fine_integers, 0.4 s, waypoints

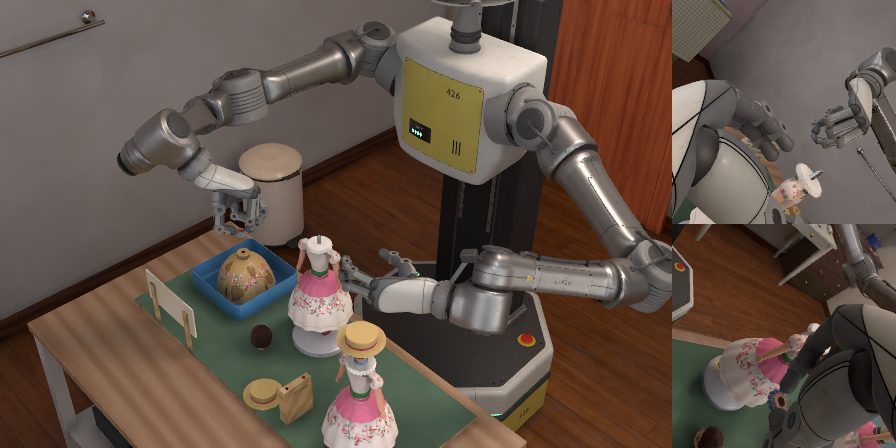R 691 -4 257, 12 20 -97, -80 61 3, 7, tips 17 34 122, 18 67 123, 7 48 71, -11 46 62. L 591 219 262, -29 -95 -7, -96 29 0, 58, tips 13 -14 133, 26 -88 135, 7 -88 135, -11 -43 71. Base. Camera 1463 1016 1239, -56 -56 -61, -70 71 -1
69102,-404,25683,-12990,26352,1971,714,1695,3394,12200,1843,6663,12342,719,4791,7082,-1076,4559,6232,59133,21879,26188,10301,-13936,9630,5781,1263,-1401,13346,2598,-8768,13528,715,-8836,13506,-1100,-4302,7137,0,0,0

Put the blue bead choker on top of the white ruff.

66400,3482,30721,-13011,26357,1961,0,1695,3904,12072,1909,6202,12133,722,4789,7046,-1076,4576,6165,59134,21881,26184,10306,-13937,9630,5797,1269,-1348,13348,2597,-8785,13529,713,-8840,13502,-1100,-4302,7147,-2,8,4
